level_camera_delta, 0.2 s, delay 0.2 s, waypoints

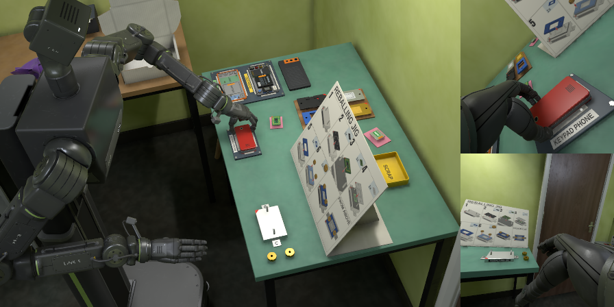R -245 1292 881, 56 69 46, 83 -43 -36, 81, tips 13 -10 103, 18 89 104, 3 90 105, -11 90 102, -24 88 86. L -99 1371 1383, 0 100 0, -98 0 -19, 51, tips 13 -7 105, 20 -71 105, 5 -72 105, -9 -33 55, -18 -33 50. Base. Camera 1404, -8 73 68, 99 10 0

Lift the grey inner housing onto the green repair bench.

R500500499500500500500 L500510501500500500501t500501500i500500500m500500500r500500501l500500501 B500500500
